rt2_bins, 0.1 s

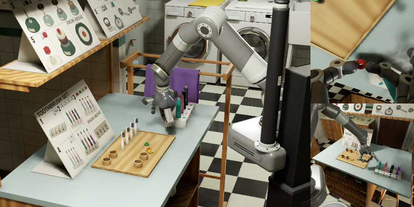R 571 180 925, 14 -18 -97, 96 -23 17, 14, tips 0 -22 158, 30 100 173, 0 16 160, -30 102 173. Camera -1173 1296 1867, 79 -48 -38, -52 -86 0

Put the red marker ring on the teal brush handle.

0 135 118 141 128 128 130 255 128 128 128 128 128 128 128 128 128 128 128 128
